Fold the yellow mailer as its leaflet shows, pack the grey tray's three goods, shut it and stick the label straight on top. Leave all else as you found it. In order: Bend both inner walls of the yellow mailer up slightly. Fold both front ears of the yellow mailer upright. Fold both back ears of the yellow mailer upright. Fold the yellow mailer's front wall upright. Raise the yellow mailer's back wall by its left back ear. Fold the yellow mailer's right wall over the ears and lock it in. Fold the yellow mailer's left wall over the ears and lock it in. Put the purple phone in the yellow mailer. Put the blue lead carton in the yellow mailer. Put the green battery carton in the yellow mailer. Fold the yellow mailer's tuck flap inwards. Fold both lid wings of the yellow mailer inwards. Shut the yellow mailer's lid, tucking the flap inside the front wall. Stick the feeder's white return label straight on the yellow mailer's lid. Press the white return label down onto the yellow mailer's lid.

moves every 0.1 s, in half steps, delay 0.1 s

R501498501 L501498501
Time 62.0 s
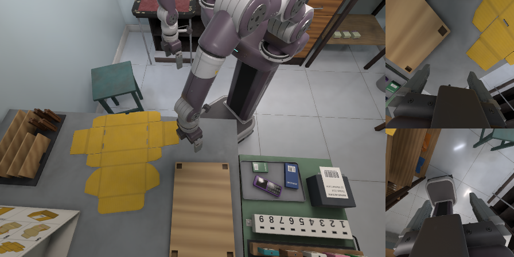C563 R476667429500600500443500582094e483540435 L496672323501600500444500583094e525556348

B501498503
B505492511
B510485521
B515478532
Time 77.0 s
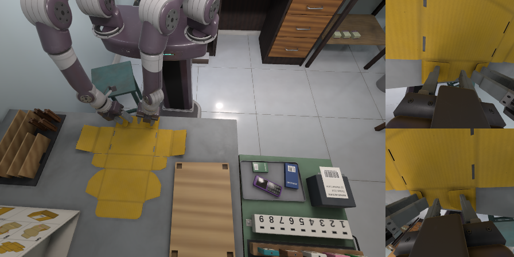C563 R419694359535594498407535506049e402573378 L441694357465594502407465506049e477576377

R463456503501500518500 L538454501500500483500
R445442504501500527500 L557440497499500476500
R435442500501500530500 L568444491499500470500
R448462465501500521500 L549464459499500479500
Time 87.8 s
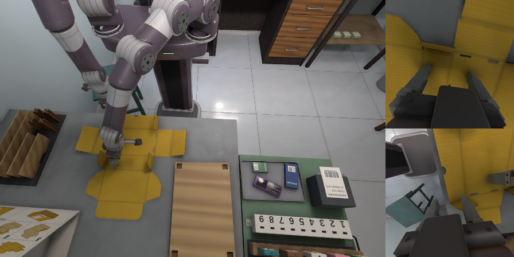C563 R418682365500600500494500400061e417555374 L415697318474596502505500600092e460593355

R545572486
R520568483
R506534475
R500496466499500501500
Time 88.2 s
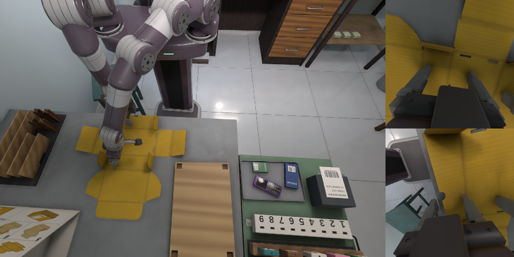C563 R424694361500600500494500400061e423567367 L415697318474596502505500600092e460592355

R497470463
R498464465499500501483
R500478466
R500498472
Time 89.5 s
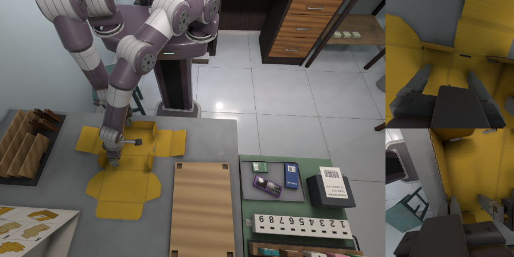C563 R424688352499600500494500400009e422563367 L415697318473596502505500600091e460593355

L504500504
L520486497500502497493
L545472483500500492500
R501510499500500500491 L571470472499500484500
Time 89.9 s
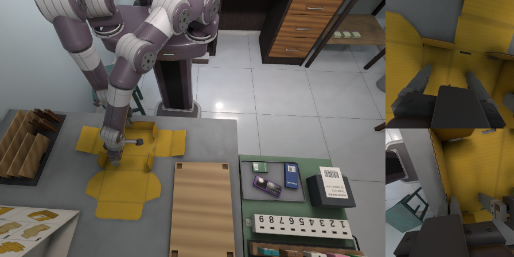C563 R424688352499600500495500400009e422562368 L419695316476597502506500600084e462589354

L589480467499500482500
L599490466499500482500
L602498466499500479500
L600500473500500477500
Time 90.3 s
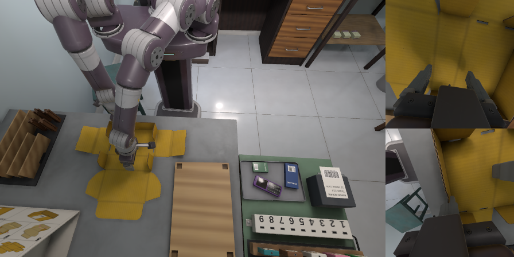C563 R424688351500600500495500400003e422562367 L440692309490599501506500600084e469584350

L595500484500500480500
L569500493499500487500
L534500497499500493500
hold
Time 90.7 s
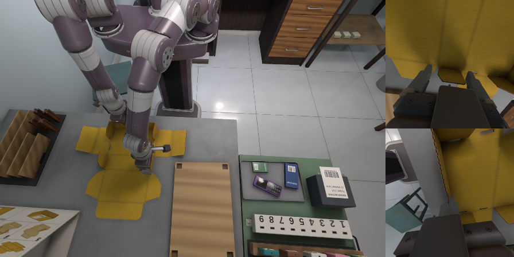C563 R424688351499600499495499400003e422562368 L454692307499600500506500600084e474582348

hold
hold
L501498521
R501512504 L502496538500498500500
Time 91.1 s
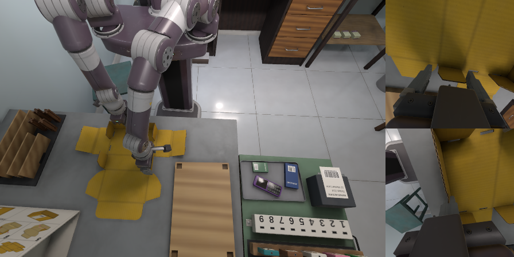C563 R424688351500600499495499400003e422562368 L454693308500600501506500600084e474581348

L500486537
L502476533
R500512503500504500500 L504470535508500497500
L504468541516500499500
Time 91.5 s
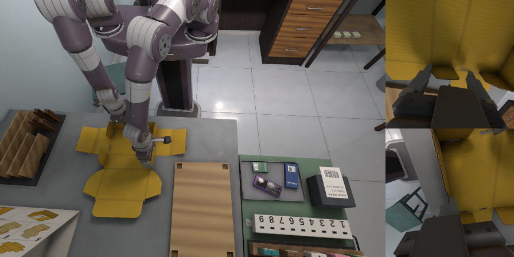C563 R424688351499600500496500400003e422562367 L454687314500600500505500600087e473574351

L504468547520500500500
L504472552521500499500
L504486558
L506496559
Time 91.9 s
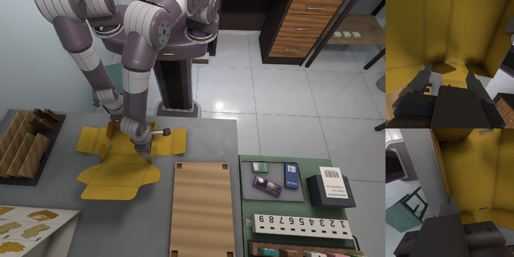C563 R424688352500600500496500400003e422562367 L454680323500600509505491599086e474566354

L506506559
L506512554
L504518538504500499500
L504520521499500499500
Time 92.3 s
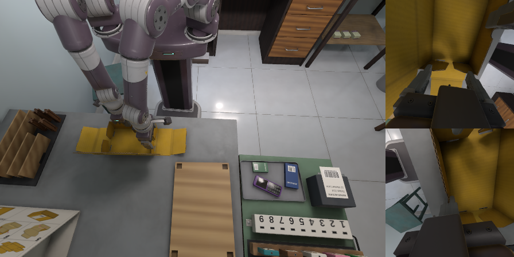C563 R424688352500600499496499400003e422562367 L455680332500600508505492600084e472563357

L504522510492500500500
L503524506489498500500
L503522503494498500500
L503518503501500499500
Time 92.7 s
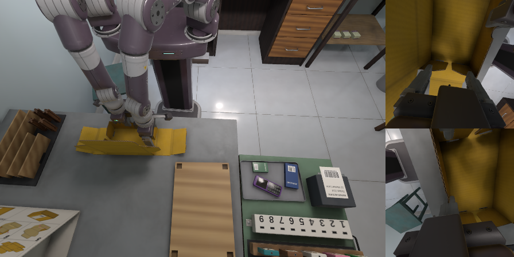C563 R424688352500600499496499400003e422562367 L455682333499600498505502600084e471562359

hold
hold
R501504501503504500517 L504516507506500500485
R499490501 L504516510
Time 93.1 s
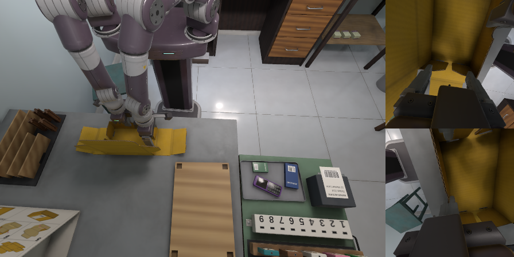C563 R424688352500600499495499400013e422562368 L455682334499600498505502600078e471561360

R496460501
R489434500500508500480
R459446493500536500500
R425470482500568500500
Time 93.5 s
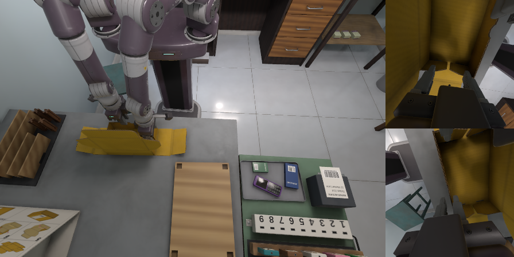C563 R419677351500600500483500401000e418553372 L455682334499600500505500600069e471562359

R401486469500584500500
R388494465500590500500
R385502468503592497500 L503512503
R384508469501592493500
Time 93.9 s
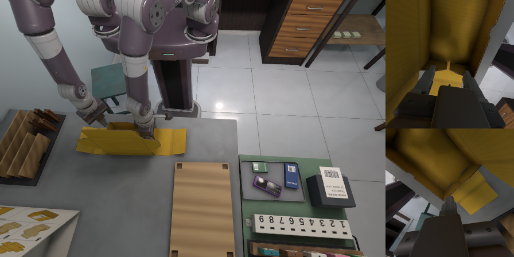C563 R397676344502600500426501432000e401554370 L455682334499600500505500600069e471562359

R380518473503586486500
R380528476506576477500
R390542481507562473500
R408554485508550472500
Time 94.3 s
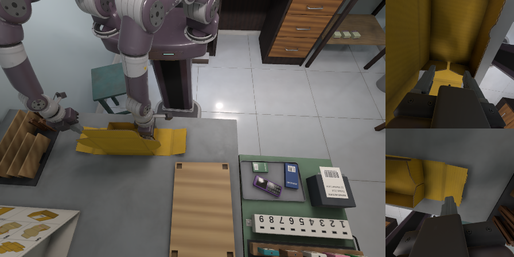C563 R371682338518598500403518483000e380566369 L455682334499600500505500600069e471562359

R442568490507536473500
R475572494503522477500
R493548499500512489500
hold
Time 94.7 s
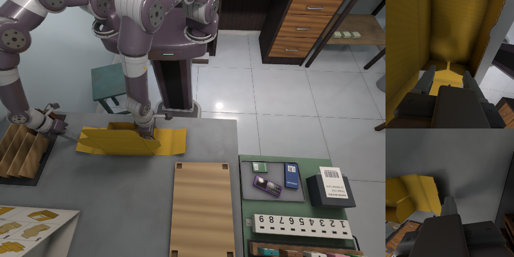C563 R363695337534594500406534502000e368584369 L455682334500600500505500600068e471562359

hold
hold
R521498499500500497500
R538494498500500494500
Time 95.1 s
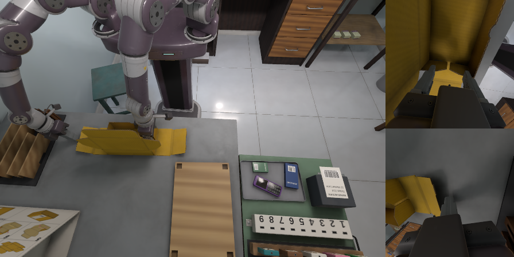C563 R365695337534594499406534503000e369584369 L455682334499600500505500600068e471562359

R547480498499500490500
R548464500499500484515
R552460501500500480500
R545458500500500480540
